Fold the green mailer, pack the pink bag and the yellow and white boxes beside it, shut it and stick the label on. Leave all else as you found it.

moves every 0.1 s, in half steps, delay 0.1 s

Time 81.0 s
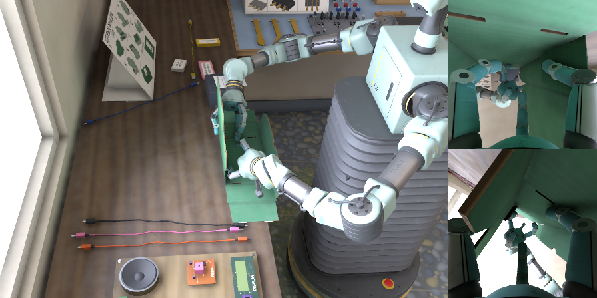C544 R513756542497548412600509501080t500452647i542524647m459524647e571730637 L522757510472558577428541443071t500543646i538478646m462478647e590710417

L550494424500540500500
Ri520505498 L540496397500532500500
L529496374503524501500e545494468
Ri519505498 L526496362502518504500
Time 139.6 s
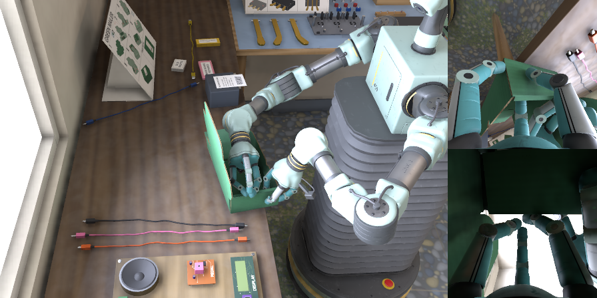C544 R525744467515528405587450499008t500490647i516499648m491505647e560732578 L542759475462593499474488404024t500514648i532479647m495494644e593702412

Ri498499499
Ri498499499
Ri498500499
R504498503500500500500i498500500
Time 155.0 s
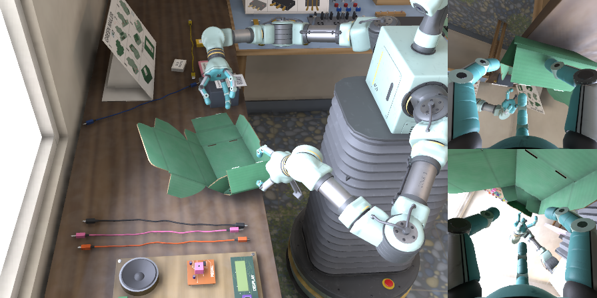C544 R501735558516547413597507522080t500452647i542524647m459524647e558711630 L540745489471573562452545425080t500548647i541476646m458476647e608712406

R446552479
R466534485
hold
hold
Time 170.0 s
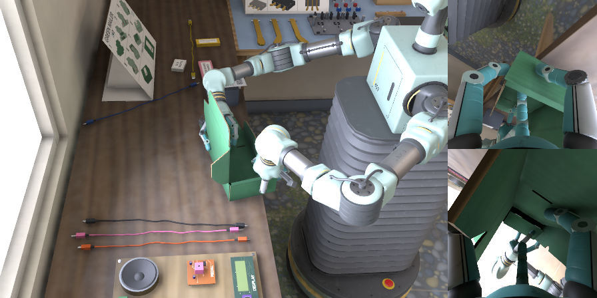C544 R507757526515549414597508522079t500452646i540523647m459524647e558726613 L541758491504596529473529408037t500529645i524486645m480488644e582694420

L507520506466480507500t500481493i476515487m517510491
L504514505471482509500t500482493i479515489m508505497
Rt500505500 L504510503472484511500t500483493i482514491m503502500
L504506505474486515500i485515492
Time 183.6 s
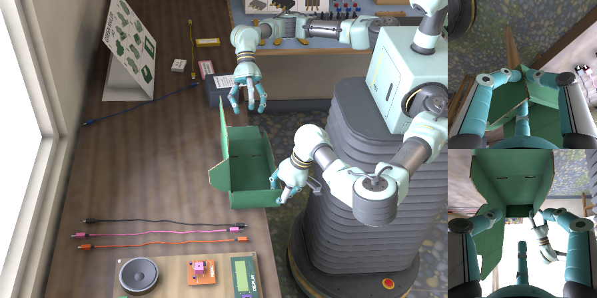C544 R527732546509565425589460477072t500456647i538522647m462522647e565709644 L550760476475597498479492402009t500516643i510494643m491495642e590687413

Lt500504500i504497500m497498500
Lt500508502i509495502m490494502
Lt500507503i510495503m487493504
Lt500506503i509495503
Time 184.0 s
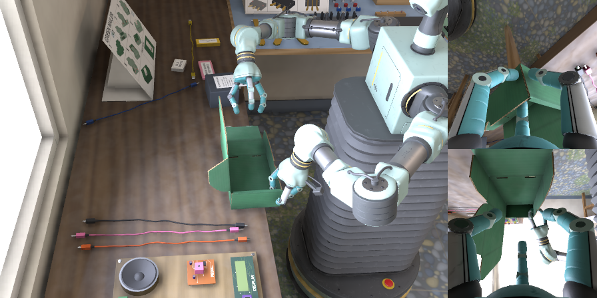C544 R527732546509565424589460477072t500456647i538522647m462522647e565709644 L550761476475597498479492403023t500522644i516490644m485491643e590687413

Lt500504502i506497502
R501498502 L502496499m497498501
R483516521 L504482500
R459538545 L507462501
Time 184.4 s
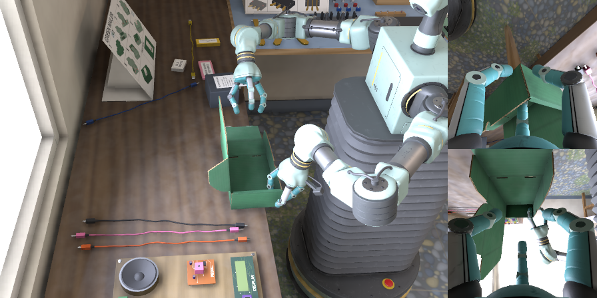C544 R527732546509565424589460477072t500456647i538522647m462522647e565709644 L550760476475597498479492403038t500527646i523487646m477487646e590687413

R437564545496498500500 L510434502
R430580524491498500500 L510412502500502500500
R431590488488500499500 L493412512496516497500e493442510
R436592462487500500500 L471428522492536493500e473442528
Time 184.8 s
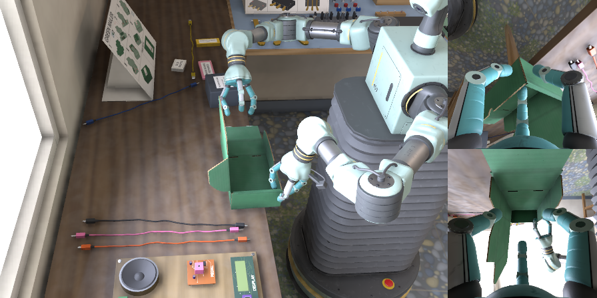C544 R516743552510562423589459479072t500456647i538522647m462522647e565715640 L551750476475597498479492403039t500527646i523486646m476486646e591680412

R454568462 L444456537488558488500
R476540476494500501500 L426484545487574486500t500501500
R492512493498502501500 L416506552486582484500
L417524554487582482500
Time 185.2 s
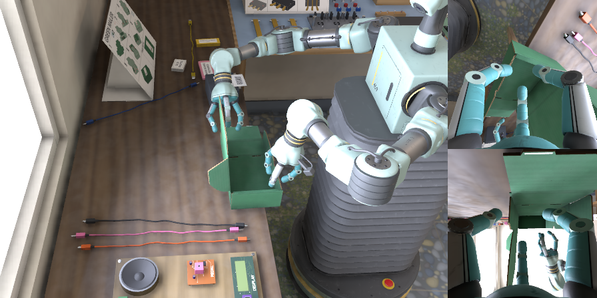C544 R509754546511558419589458481072t500456647i538522647m462522647e562720632 L542743482481598499447489416039t500528646i523486646m476486646e582673422

L431552546491564480500
L451580532496540478500
L470598516499518478500
L484598508502506481500
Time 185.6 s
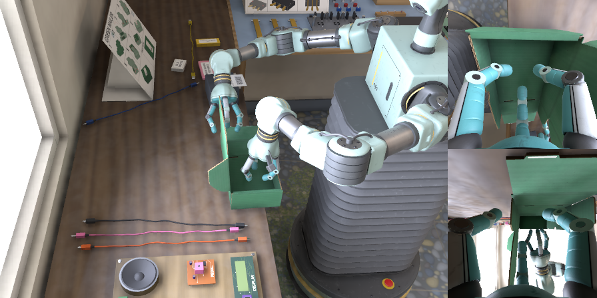C544 R509754547510558419589458481072t500456647i538522647m462522647e562720632 L531753489493600499421494439039t500528646i523486646m476486646e572678433

L493582503501502488500
L498562501
L501536502
L503520501m499500501
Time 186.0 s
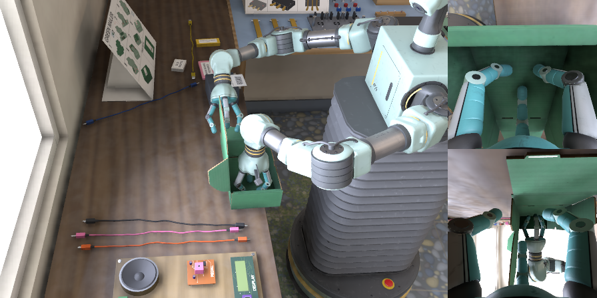C544 R509754546510558419589458481072t500456647i538522647m462522647e562720632 L529765490500600500419500441039t500528646i524486646m476486646e569685436

Lt500499500i498501500m501501500
Lt500495498i493503498m506504498
Lt500490497i487507496m511507496
Lt500487496i483509494m515509494
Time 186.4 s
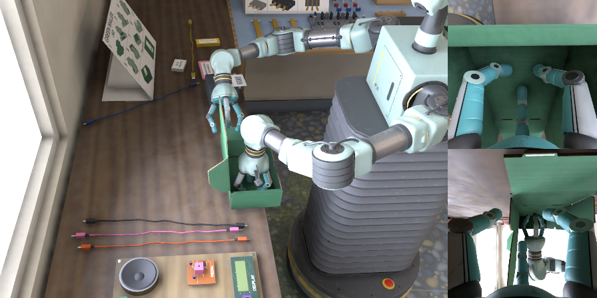C544 R509754546510558419589458481072t500456647i538522647m462522647e562720632 L529766490500600499419499441035t500527645i521488645m479487644e569686436

Li489507496m510506496
Lt500507504i511494505m490494505
Lt500513506i515492506m486492506
R504496498 Lt500515506i514492505
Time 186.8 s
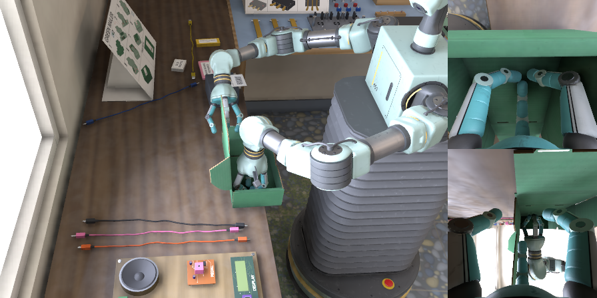C544 R509754546510558419589458481072t500456647i538522647m462522647e562720632 L528766490499600499419499441017t500519643i513493642m486492642e569686436

R513508476 Lt500514505i512492504m488493504
R525520449 Lt500514505i512492504m489493504
R551522443500502500500 Lt500515505i512492504m489493504
R570514456 Lt500516505i512492504m489493504
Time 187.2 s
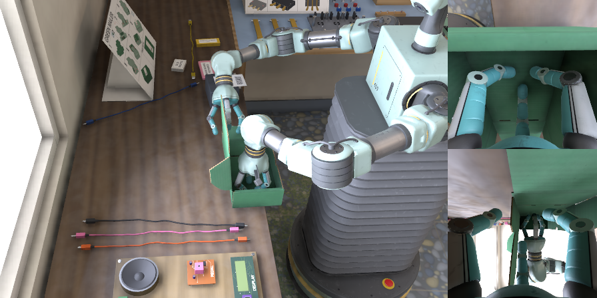C544 R511756542510558419589458481072t500456647i538522647m462522647e563722631 L529766490499600499419499441030t500523645i520489644m480489644e569686437

R580502463500498500500 Lt500516505i511493504m489493504
R577496457500494500500 Lt500516505i511493504m489494504
R566494438499492498500t500501500 Lt500516504m490494504
R552496423499492498500t500502500 Lt500515504i509494504
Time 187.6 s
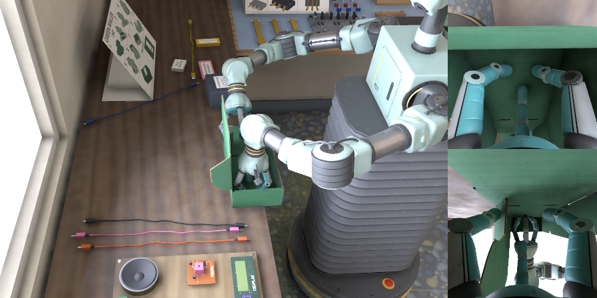C544 R524757535511558419589458481073t500455647i538522647m462522647e565725633 L529765491499600499419499441039t500527647i524486646m476486646e569685437

R529496411500506500500
R506498409500524500500
R484498413500542500500 Li507495503
R468500418500554500500 Lt500510502
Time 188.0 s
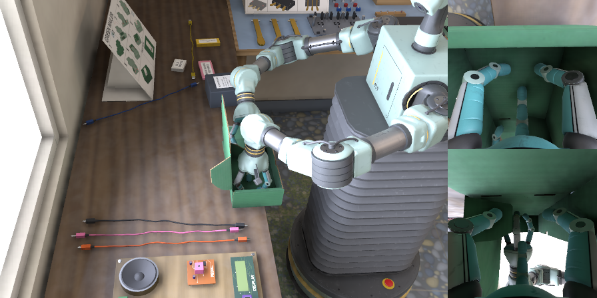C544 R528757521506558419588458476072t500456647i538522647m462522647e563728625 L529765491499600500419499441044t500530648i526485647m475485647e569685437

R468498442500546500500
R481498465 Lt500509502i506495503m493497503
R492498488 Lt500508502i506496503
Lt500507501m494498502
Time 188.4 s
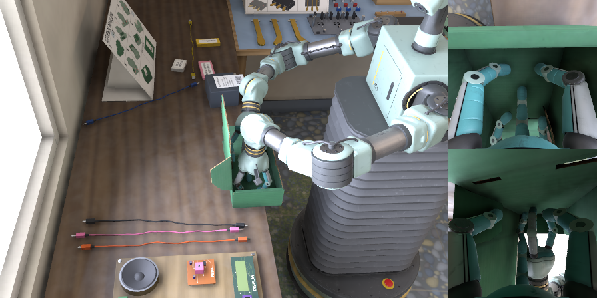C544 R523757511487558420580458457071t500457647i538522647m462522647e562730621 L528765491499600500419499441045t500532648i525485647m474485647e569685437

R511498515498488501500 Lt500505501
R527498534500472500500 Lt500504501m495498502
R533496562500462500500t500499500 Lt500502500i505497502
R530496583500460500500 Lt500501500
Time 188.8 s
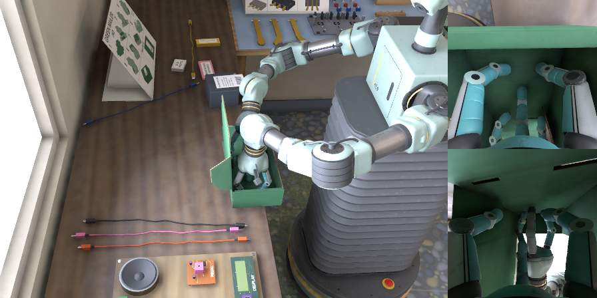C544 R525757515494558419583458464071t500457647i538522647m462522647e563728625 L528765491500600500419500441046t500533648i525485647m474484647e569685437

R516496610500468500500 Lm496499501
R502496627500476500500 Lt500499500
R493496640499482503500 Lt500498500m496500501
R495496641497482508500 Li504498502
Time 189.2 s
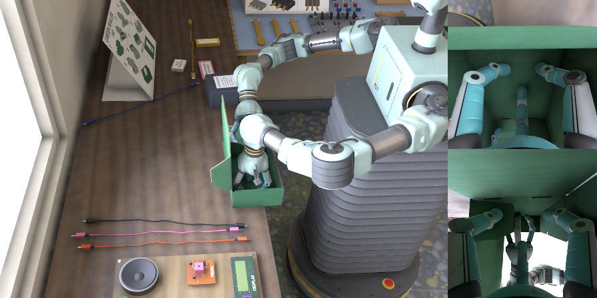C544 R528756533508558419588458479072t500456647i538522647m462522647e568724638 L528765491500600500419500441046t500532647i525485647m474484647e569685437

R517494618489476529500 Lt500497500m497501502
R544492585481468553500 Lt500496500
R567492555475460574500 Li503499502
R577488537473458583500 Lt500495499m497502501
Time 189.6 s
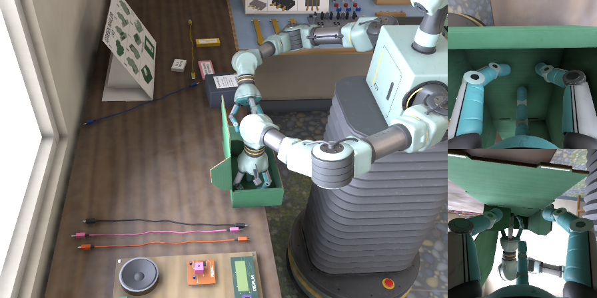C544 R532755552509554417597475495072t500456647i538522647m462522647e579724652 L528765491500600500419500441045t500531648i526484647m475484647e569685437

R581488526472456586500 Lt500495499m498502501
R579488523472458586500 Li503499502m498502501
R559492517479468563500 Li502499502m498502501
R533494509488482536500 Lt500499499m499502501
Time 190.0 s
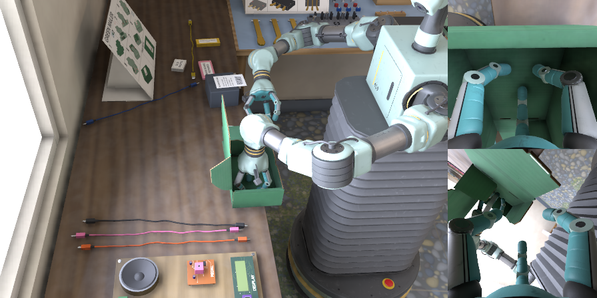C544 R545753557506544411595526519072t500456647i538522647m462522647e592727661 L529765491500600500419500441041t500527647i526486647m474485647e569686437

hold
hold
Lt500502500
Lt500502501i501498502m500502501
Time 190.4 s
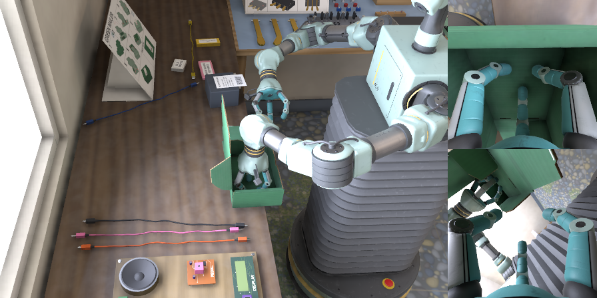C544 R548753558506542410590536523072t500456647i538522647m462522647e593727662 L529765491501600500419501441041t500527646i525486647m474486647e569686437

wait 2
R499500494 Lm501502501
Li500498502
hold
Lt500501500
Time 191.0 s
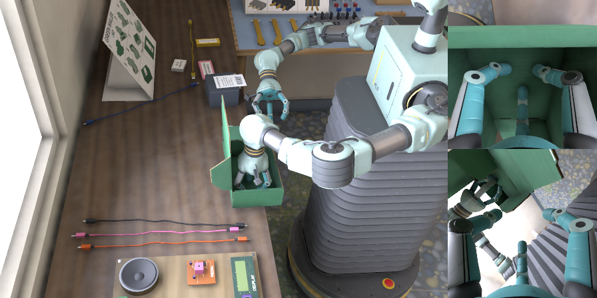C544 R548753558506542410591536523072t500456647i538522647m462522647e593728661 L529765491501600500419501441042t500528647i526486647m474486647e569686437

R499498498 Lm502502501
hold
Li499498501
R500498485 Lm502502500
R499498456500498500500
R498498426 Li498498501
R494498408500498500500 Lm503502500
